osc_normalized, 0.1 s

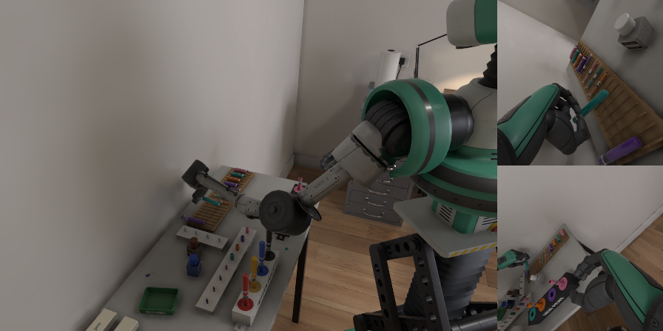R 473 106 103, -42 86 -30, 87 29 -40, 26, tips 15 27 124, 24 67 125, 6 68 125, -10 40 67, -21 39 60. L 475 570 51, 26 30 -92, -77 63 -1, 1, tips 18 -34 106, 18 -57 108, 6 -45 63, -10 -42 56, -22 -42 51. Base. Camera -564 687 840, 81 -23 -54, -27 -96 0

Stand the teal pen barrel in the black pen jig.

[0.000, 0.000, 0.000, 0.000, 0.000, 0.000, 0.47, 0.000, 0.000, 0.000, 0.000, 0.000, 0.000, 0.000, 0.000, 0.000, 0.000, 0.000, 0.000, 0.000, 0.000, 0.000, -0.054, -0.103, 0.072, 0.097, -0.098, -0.016, 1.00, 0.000, 0.000, 0.000, 0.000, 0.000, 0.000, 0.000, 0.000, 0.000, 0.000, 0.000, 0.000, 0.000, 0.000, 0.000, 0.000, 0.000, 0.000]
